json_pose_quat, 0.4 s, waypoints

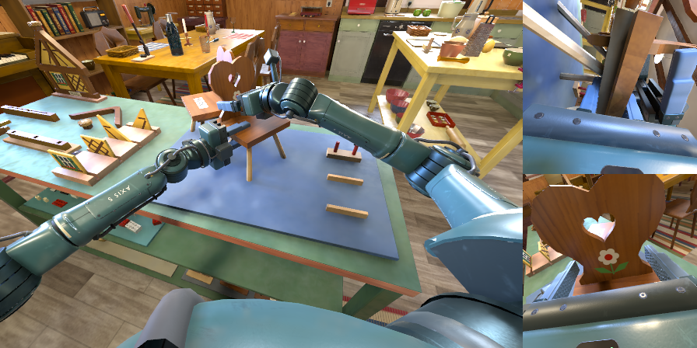R 643 -156 188, 87 39 -29, 40 -91 0, 106. L 573 -151 127, 41 -91 0, 0 0 100, 29. Base. Head -20 43. Camera 107 -28 416, 69 -25 -68, -34 -94 0
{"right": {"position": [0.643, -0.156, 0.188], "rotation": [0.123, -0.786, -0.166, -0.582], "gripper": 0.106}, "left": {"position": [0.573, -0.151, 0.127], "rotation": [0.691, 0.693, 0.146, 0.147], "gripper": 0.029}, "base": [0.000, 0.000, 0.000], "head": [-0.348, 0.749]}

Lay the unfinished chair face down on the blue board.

{"right": {"position": [0.637, -0.159, 0.192], "rotation": [0.124, -0.786, -0.167, -0.582], "gripper": 0.110}, "left": {"position": [0.573, -0.151, 0.126], "rotation": [0.692, 0.692, 0.145, 0.148], "gripper": 0.001}}
